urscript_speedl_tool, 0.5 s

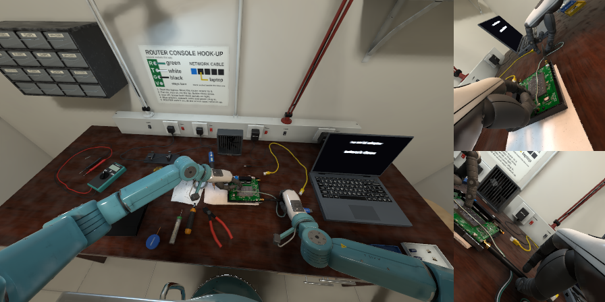R 219 572 272, 2 88 47, 3 -47 88, 5, tips 15 33 124, 16 61 126, 6 44 74. L -3 578 327, 14 99 4, -94 15 -30, 0, tips 33 -78 95, 29 -110 122, 5 -40 64. Base. Head 3 47. Camera 1343, 0 73 69, 100 0 0

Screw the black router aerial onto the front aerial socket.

speedl(in_tool([0.002, -0.001, -0.001, 0.00, 0.00, 0.00]), a=5) # right
rq_move(255) # right
set_thumb([0.000, 0.007, 0.000]) # right
set_index([0.003, -0.019, -0.002]) # right
set_middle([0.000, 0.000, 0.000]) # right
speedl(in_tool([0.000, 0.000, 0.000, 0.00, 0.00, 0.00]), a=5) # left
rq_move(255) # left
set_thumb([0.000, 0.000, 0.000]) # left
set_index([0.000, 0.000, 0.000]) # left
set_middle([0.000, 0.000, 0.000]) # left
set_base([0.000, 0.000, 0.000])
set_head([0.00, 0.00])
